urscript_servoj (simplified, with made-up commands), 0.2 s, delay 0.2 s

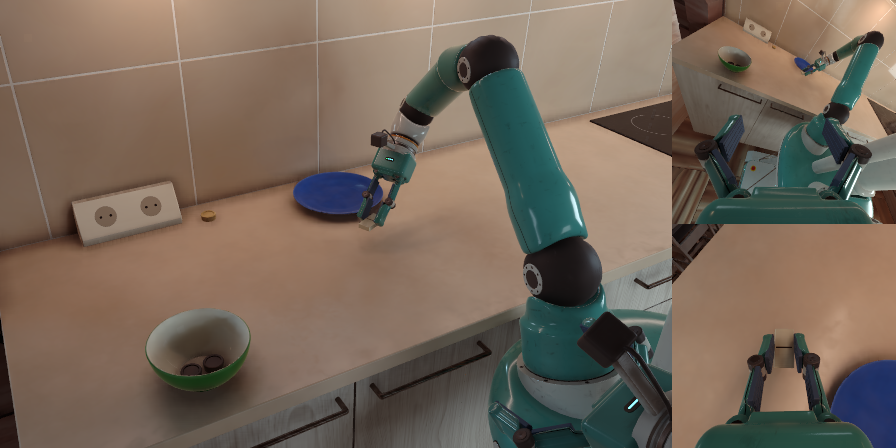R joints 99 19 92 38 84 37, 143 -591 66, 63 34 -70, 47 -88 0, 25. L joints -1 5 108 51 79 97, 378 59 306, -9 -93 -34, -91 -6 41, 96. Torso joints 529. Camera 726 330 688, -41 -76 -51, -88 48 0
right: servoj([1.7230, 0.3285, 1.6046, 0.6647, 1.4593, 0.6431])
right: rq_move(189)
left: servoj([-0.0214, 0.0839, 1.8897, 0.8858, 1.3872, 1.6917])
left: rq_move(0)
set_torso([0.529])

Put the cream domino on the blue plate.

right: servoj([1.7754, 0.3862, 1.4963, 0.8046, 1.3863, 0.8199])
right: rq_move(217)
